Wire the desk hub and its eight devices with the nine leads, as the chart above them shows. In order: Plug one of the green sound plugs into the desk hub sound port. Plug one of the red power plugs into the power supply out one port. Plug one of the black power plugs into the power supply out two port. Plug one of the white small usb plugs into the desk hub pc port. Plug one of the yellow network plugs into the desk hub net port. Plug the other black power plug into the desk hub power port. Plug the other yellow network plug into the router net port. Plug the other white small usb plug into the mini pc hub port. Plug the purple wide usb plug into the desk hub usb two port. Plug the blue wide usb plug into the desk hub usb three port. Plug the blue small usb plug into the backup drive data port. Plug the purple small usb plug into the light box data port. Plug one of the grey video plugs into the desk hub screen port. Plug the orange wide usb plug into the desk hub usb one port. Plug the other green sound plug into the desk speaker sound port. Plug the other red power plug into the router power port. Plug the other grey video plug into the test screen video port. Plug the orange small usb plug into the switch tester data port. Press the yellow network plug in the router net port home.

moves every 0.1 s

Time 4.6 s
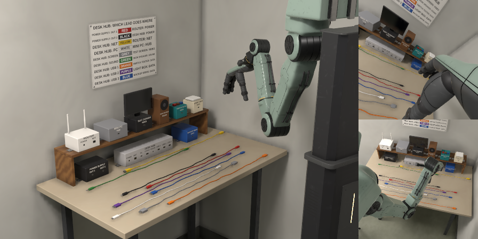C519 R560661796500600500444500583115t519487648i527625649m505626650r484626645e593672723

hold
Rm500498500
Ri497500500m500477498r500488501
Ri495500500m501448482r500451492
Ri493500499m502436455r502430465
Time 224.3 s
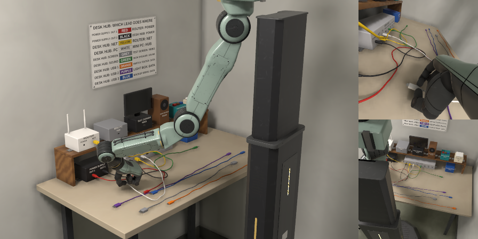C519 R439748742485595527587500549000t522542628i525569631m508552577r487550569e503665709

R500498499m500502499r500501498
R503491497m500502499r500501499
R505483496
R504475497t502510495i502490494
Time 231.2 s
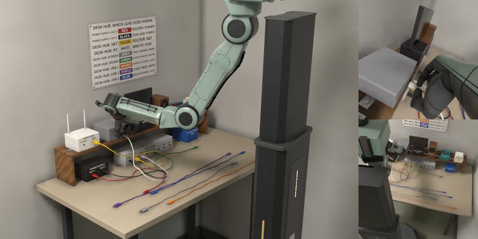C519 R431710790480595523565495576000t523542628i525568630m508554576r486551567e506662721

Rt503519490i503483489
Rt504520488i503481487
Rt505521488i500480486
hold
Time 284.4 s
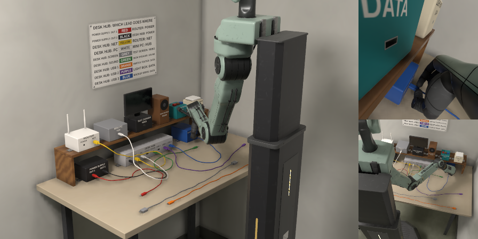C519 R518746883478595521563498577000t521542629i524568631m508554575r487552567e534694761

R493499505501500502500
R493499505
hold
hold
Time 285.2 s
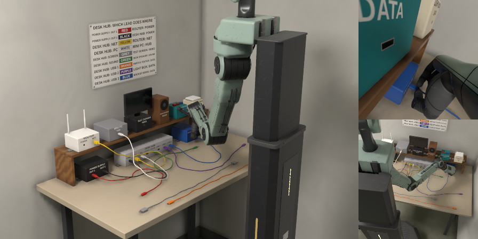C519 R518746883477595522563498577001t521542629i524569632m508554575r487552567e534695761

R505493495t500498500i500501499
R510488492t500498500i500501499
R513486491t500496500i499505499m500499502r500499502
R511487492t501497500m500499507r500498506
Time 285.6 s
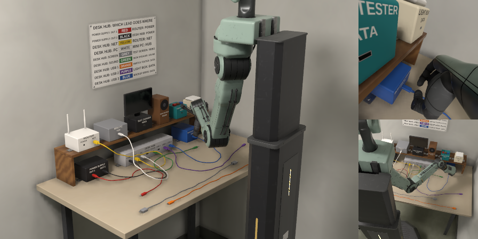C519 R522741880477595522563498577005t521538628i524572630m508553576r487551568e536697758

R506492495t501499500r500499507
Rm500500507r500499507
Rm500500507r500499506
Rm500500506r500498505
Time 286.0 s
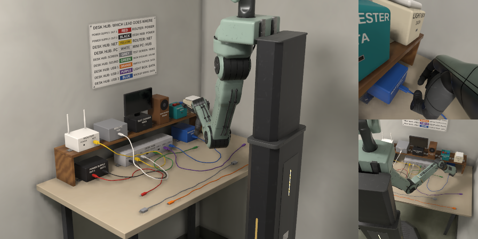C519 R523740879477595522563498577006t522538628i524575630m508553586r487549577e537698757

R501499498t501499500i500501500m500499504r500499503
R509495492500502500500m500500502
R519492486500505500500r500500501
R524492484500510500500
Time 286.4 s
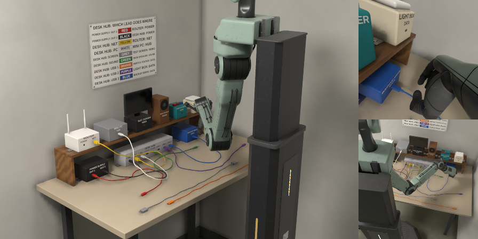C519 R529737875478595523568498574007t522537628i524576630m508552589r487548579e538699754

R524496485500515500500m500500501
R522499490500517500500
R519502492499517500500
R518502493499517500500
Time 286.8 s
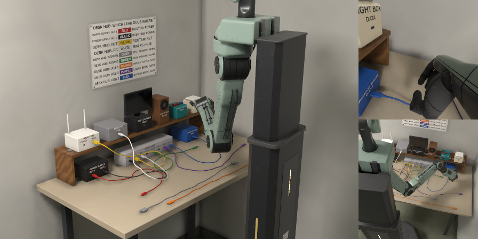C519 R539737870483595528584499554008t522537628i524576630m508552590r487548580e539701751

R518502494500518499500
R518503494500518499500
R518503494499517500500
R518503494499517500500
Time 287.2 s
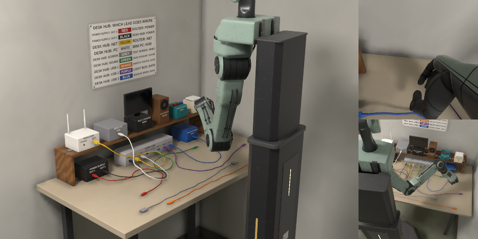C519 R547738868491595531595499530008t522537628i524576630m508552590r487548580e538700753

R518503494499517500500
R518503494500517500500
R518504493500517500500
R517504493499517500500
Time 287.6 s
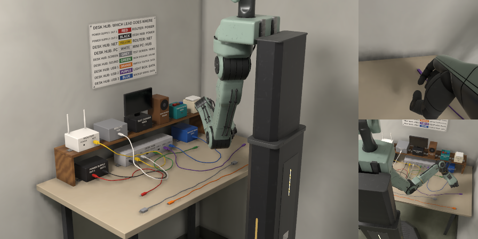C519 R556740865499595532600500504008t522537628i524576630m508552590r487548580e538698756

R517504494499517500500
R518504494499517500500
R518504494499517500500
R518504494500517500500
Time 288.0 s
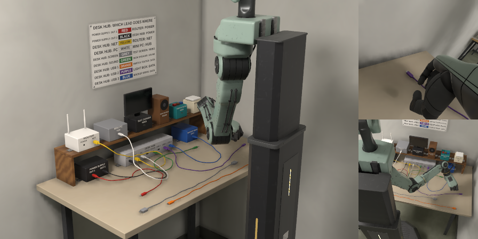C519 R564742862507595531598500478008t522537628i524576630m508552590r487548580e539695761

R518505494500517500500
R517505494499517500500
R517505494499516500500
R515504495500514500500
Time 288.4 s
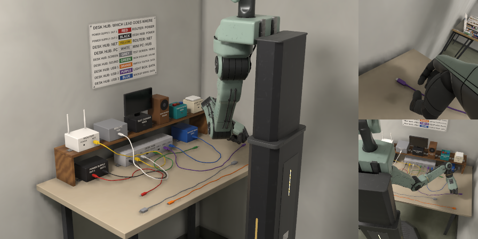C519 R572744859514595528589500454008t522537628i524576630m508552590r487548580e541691767

R511502497500511500500
R505501498
hold
hold
R500499500
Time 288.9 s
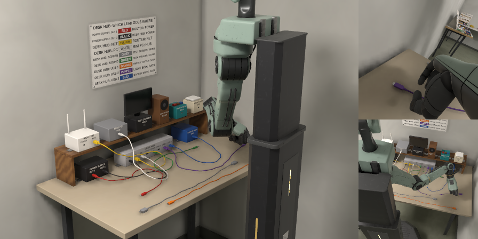C519 R574745859516595527586500448008t522537628i524576630m508552590r487548580e542689770

R502500502
R507506510
R512512518
R512516519
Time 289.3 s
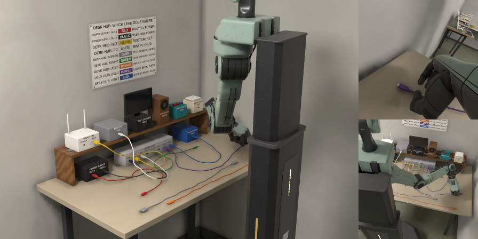C519 R577747863516595527586500448008t522537628i524576630m508552590r487548580e543686775

R510517515
R506515508
R501513503
R499508500
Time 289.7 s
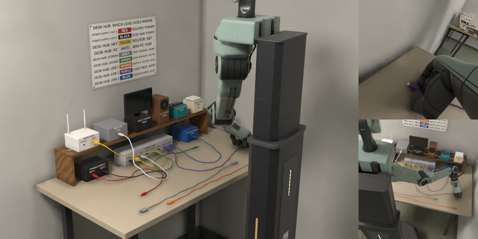C519 R580754868516595527585500448007t522538628i524575630m508552590r487548580e544679782

Rt500499501
R500505499
Rt499499502
Rt499500502i500499501
Rt499503501i500496501
